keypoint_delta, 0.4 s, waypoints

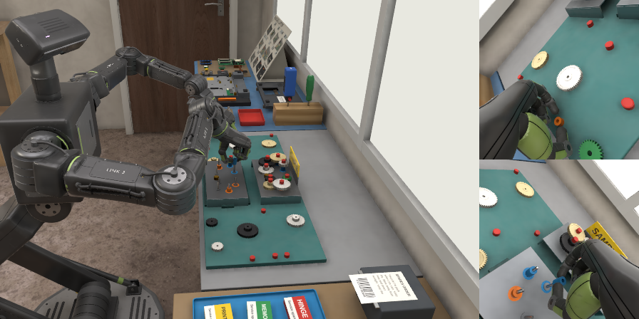R -2 643 1117, 0 100 0, 90 0 43, 2, tips 18 34 106, 18 57 108, 7 45 63, -10 43 56, -22 42 51. L -49 707 1402, 0 100 0, -97 0 24, 11, tips 18 -28 106, 18 -66 108, 7 -43 74, -10 -40 66, -21 -39 60. Base. Camera 715, 1 49 87, 100 -2 0

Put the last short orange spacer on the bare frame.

R500500500504499502496499498t500505498i501493496m500500500r500500500l501500500 L500500501508499496492499500t500495500i501508500m500499500r500500500l500500499 B500500500
